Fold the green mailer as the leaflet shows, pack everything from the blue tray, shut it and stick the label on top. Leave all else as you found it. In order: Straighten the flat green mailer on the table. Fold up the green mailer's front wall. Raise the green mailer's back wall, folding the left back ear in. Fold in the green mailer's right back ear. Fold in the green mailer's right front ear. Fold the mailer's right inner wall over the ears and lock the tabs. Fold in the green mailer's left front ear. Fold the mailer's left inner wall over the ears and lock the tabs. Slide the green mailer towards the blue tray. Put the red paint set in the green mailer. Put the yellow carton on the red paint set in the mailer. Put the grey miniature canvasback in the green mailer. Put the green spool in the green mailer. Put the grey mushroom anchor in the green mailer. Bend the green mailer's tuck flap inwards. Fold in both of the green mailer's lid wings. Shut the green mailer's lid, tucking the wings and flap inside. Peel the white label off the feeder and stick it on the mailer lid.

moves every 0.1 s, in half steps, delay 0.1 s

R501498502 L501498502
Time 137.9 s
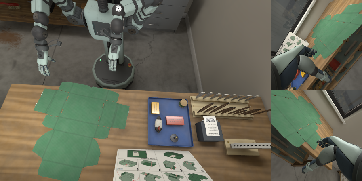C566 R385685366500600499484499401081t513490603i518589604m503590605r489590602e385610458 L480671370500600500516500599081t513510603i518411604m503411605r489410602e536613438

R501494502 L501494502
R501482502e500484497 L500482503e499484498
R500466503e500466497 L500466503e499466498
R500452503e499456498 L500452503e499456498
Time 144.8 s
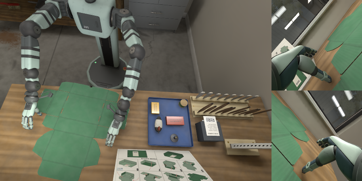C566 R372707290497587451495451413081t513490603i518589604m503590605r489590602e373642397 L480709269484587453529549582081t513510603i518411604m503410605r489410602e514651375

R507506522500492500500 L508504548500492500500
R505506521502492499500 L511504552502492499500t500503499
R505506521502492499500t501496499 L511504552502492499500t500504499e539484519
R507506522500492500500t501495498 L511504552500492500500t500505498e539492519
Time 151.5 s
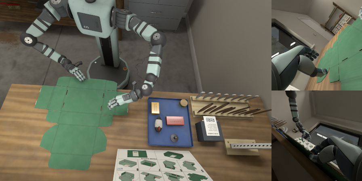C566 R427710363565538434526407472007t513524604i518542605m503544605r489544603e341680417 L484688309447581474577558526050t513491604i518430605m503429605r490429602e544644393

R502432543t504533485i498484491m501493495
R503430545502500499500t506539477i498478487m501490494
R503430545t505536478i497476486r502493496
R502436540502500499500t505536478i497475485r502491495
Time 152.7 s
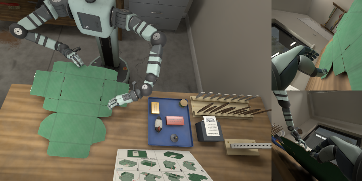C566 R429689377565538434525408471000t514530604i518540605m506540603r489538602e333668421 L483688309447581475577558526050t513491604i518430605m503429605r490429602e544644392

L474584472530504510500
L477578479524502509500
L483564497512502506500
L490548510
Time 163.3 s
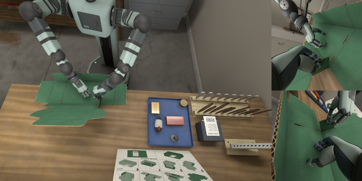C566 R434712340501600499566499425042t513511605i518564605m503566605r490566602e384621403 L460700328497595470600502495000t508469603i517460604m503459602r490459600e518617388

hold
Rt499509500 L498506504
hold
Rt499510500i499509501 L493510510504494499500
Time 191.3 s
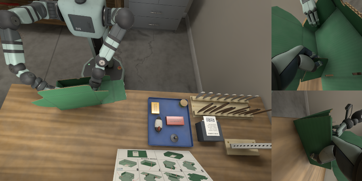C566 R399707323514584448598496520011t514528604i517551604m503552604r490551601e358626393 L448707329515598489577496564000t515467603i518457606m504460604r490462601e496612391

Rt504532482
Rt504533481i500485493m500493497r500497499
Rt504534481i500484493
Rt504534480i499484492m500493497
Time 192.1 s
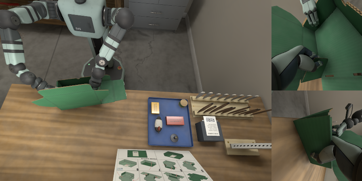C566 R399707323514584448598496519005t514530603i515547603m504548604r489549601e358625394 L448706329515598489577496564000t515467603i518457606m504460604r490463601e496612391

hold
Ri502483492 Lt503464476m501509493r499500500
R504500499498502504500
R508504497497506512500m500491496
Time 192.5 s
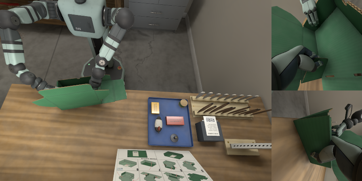C566 R399707323514584448598496520004t514531603i515547603m504548604r489549601e358625394 L448707329515598489577496564000t515467603i518457606m503461603r490463601e496612391

R509506496495508516500 Lm501508494r501503498
R509506496495506516500
R506502498498502507500
R503498500501496494500
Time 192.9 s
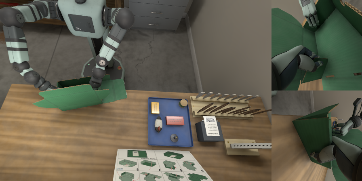C566 R400708322502584445599507515004t514531603i516546603m503547604r489548601e364622394 L449707329515598489577495564000t515467603i518457606m505460603r490464600e496612391

R500496500503492488500 Lm500510494r500501500
R498492501502492486500t504537476r501498500
R500490503502492486500
R501490504502494486500 Lm501508495r501502499
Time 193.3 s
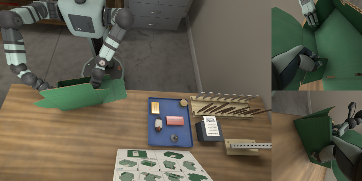C566 R400708322512584447598499521004t513531603i516547604m503548604r490549601e361625393 L449707329515598489577495564000t515467603i518457606m504461603r490464600e496612391

R501492504501496492500r500496499
hold
hold
Lm501507496r500500499
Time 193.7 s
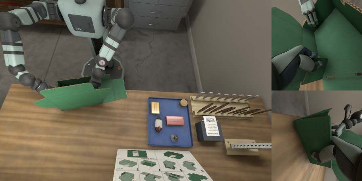C566 R400707322516584449597495523004t513531603i516547604m503548604r490549602e358627393 L449707329515598489577495564000t515467603i518457606m503461603r491465600e496612391

hold
R502496513499504496500 L500502503500508500500
R502496526499512496500e491480512 L500502503500514500500t502463476m499509493r500499500
R501496532499514498500e492472516 L500502503500516500500
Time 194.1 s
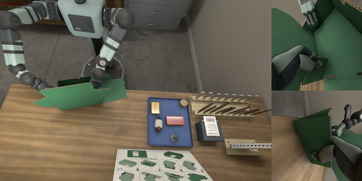C566 R400707323515584448598495520004t513531603i516546604m503548604r489549602e358626393 L448707329515598488579496561000t516467603i518457606m506461603r491465599e497612391

R501496532499514498500e498474514 L500502503499516498500
R503496530499514498500 L501502502499516498500
R501498529499514498500 L501502502500516500500
R503500525499512498500 L501502502500514500500m500508495
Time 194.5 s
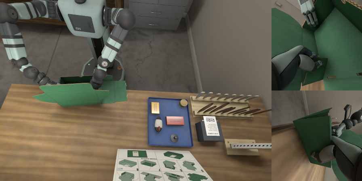C566 R400707329509584447600495509004t513531603i516546604m503548604r489549602e358619397 L448707329514598486585495552000t516467603i518457606m504462603r491464599e498613391

R504502519497510500500 L501502502500512500500
R506508511494504499500
R507514502493500500500
R506518498494498502500 L498502501t501464476m501507496
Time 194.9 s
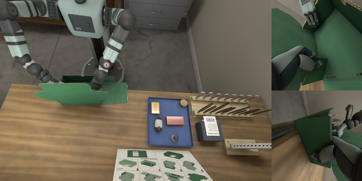C566 R400708332505583445600496503004t513531603i516547604m503548604r489549602e360616398 L449707329513598486589495546000t516467603i518457606m504462603r491464599e499613390

R504522499494498502500
R504526499
R503532498496498501500t506537476i500482490m501490494r501495498 Lm502505497
hold
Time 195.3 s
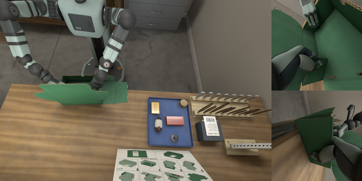C566 R400709332504582443600497503003t513531603i516546603m503547604r489548602e360617398 L449707329513598485589495546000t516467603i518457606m503462603r491464599e499614390

hold
Lm499509494
hold
Rt503530485i498487494m500493497r500497499
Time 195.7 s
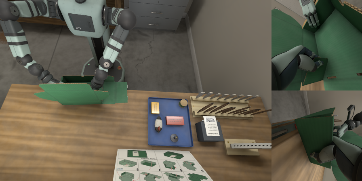C566 R401709332504582443600497503003t514530603i518546603m504547604r490548602e361617397 L449707329513598485589495546000t516467603i518457606m505462603r491464599e499614390

Rt501511496i499495498m500498499r500499500 Lm500507495
R502530499t500499500i501500500m500501500r500501500
R502528499i503501500
Rm500501500r500502500 Lm501505496
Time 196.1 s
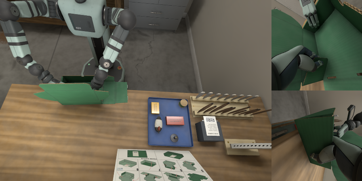C566 R401709332505582443600497504007t513527604i517546603m504547604r490548602e361617397 L449707329513598485589496546000t516467603i518457606m503462603r491464599e499614390

Rt501502499i501502500m500502500r500502500
Rt501501499i501504500m500504500r500504500
Rt501498499i500507501m500506501r500506500 Lt500464476m501504498
Rt500498500
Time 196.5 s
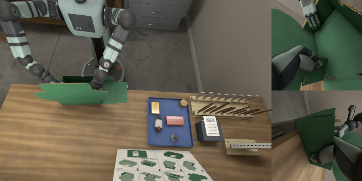C566 R402709332505582443600497504013t513524604i519549603m504550604r490551602e361618397 L449707329512598486589496546000t516467603i518457606m503462602r491464599e499614390

R494524499496500501500i499505502m499504501
hold
R493520500t500498501i500504501m499504501r500503500
R493514500t500494500i500506500m500507500r500507500
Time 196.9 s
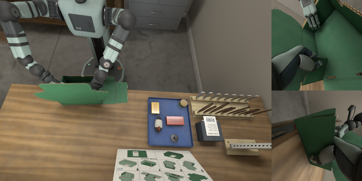C566 R402709332505582443600497504021t513522604i518555605m504555605r490555602e361618397 L449707329512598486589496546000t516467603i518457606m502462603r491464599e499614390

R493506500t500491500i500509500m500510500r500510500
R493502500i500508500m500508500
R496500501
R496500501
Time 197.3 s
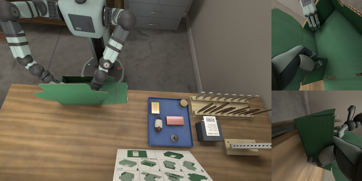C566 R401709332505582443600497504038t513514604i518564605m503564605r490565602e361617397 L449707329512598486589496546000t516467603i518457606m502462603r491464599e499614390

R497496502500500500500
R496478505514498499500
R498456504530496500500
R500438497541498502500
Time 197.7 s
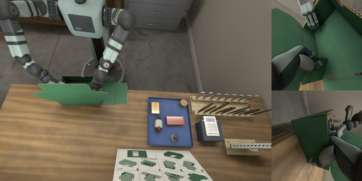C566 R401706332505586449600497505040t513513604i518565605m503565605r490566602e361616398 L448707329512598486589496546000t515467603i518457606m502461603r491464599e499613390

R505436494546502506500
R514440492545506504500
R525454494541510505500
R544474500532514503500 Lt499464476
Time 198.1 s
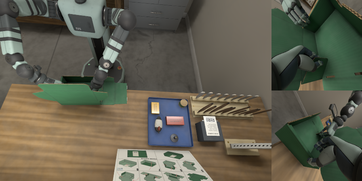C566 R403694332503597475600498503040t513513604i518565605m503565605r490566602e362614399 L449707329512598486589496546000t515467603i518457606m502461603r491464599e499613390

R565490504524516499500
R572498507520516500500
R565510507517514500500
R539546506510508500500
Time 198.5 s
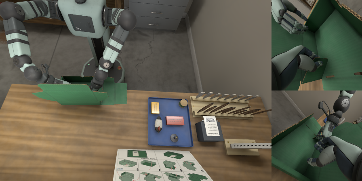C566 R417691333500600498600500490040t513513604i518565605m503565605r490566602e367617396 L449707329512598486589496546000t515467603i518457606m502461603r491463600e499613390

R512580503
R498584501
R497572502499500498500
R498552504
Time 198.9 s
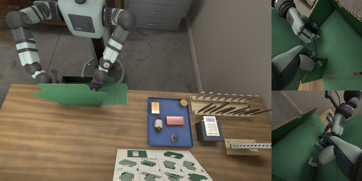C566 R420707333500600501599500488040t513513604i518565605m503565605r490566602e371625392 L448707329512598486589496546000t514467603i518457606m502461603r491463600e499613390

R500536503
R498518501 Lm502506496
Rt500501500
Ri499501500
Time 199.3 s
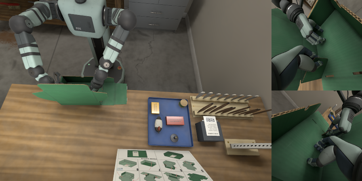C566 R420712333501600500599499488040t513512604i518565605m503565605r490566602e372629390 L449707329512598485589496546000t514467603i518457606m502460604r491463600e499613390

Ri499502500
Rt499501500m500502500 Lt500472485i497521490m501505497
R498514501m500502501 L500498500t499489496i499507497m500502499
R498518501 L500494500t500501500i499500500m500499500r500499500
R497524502 L500492500i500499500
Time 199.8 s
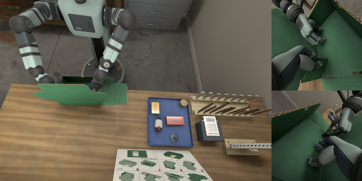C566 R420712333500600500599500488040t513512604i518565605m504565605r490566602e372629390 L449707329512598486589496546000t515468604i518456606m503460604r491463600e499614390

R497528502i500502501 L502490499t500500499i500499500m500499500r500499500
R497532502 L504482499t500500499i500499500m500499500r500498500
R497534502t498502501 L507472500t500501499i500493501m500497500r500496500
Rm499503501 L510458503t499505500i500488499m500491500r500490501
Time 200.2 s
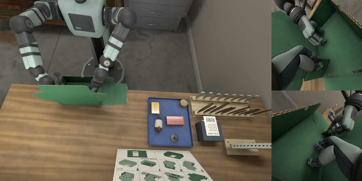C566 R420712333501600499599499488040t514512604i518564605m504564605r490566602e372630389 L449703330512598485589496546001t515471603i517457606m503458604r491461600e499612391

Rt498503501i499503501 L515448504t498510501i500483498m500487501r499485502
Ri499504501 L524454502501500504500t497515501i500487498m500486501r499483502
Rt497503500m500503501 L534464499501498512500t498513501i500489500m500486502r499489501
Rm500503501 L549480496500494520500t499511501i500491501m501487501r500487500
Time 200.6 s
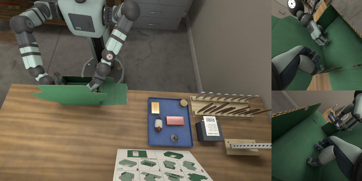C566 R420712333500600499599499488040t513512605i518565606m503565605r490566602e372630389 L454694331510598485589498546027t513482604i517441605m503444605r490445602e503608396

Rt497503500 L561494495499492526500t500510500i500490500m501488500r500488500
Ri499504500m500503501 L566500496497492527500t500510500i500489500m501488500r500486500
L566502496497492527500t500508500i500491500m500491500r500489500
Ri499505500 L565502494499492528500t500504500e577548530
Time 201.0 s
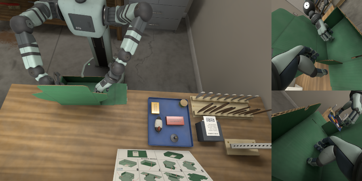C566 R420712333501600499599499488040t513512605i518565605m503565605r490566602e372630389 L466692330493598484585515551053t512494605i517429605m504429605r490430602e518612402

Rt496503500 L562502494499492528500t500501500e571552529
L552514496498494521500t500499500e554546522
L539530499499496513500
Rt496504499 L523546501500498507500
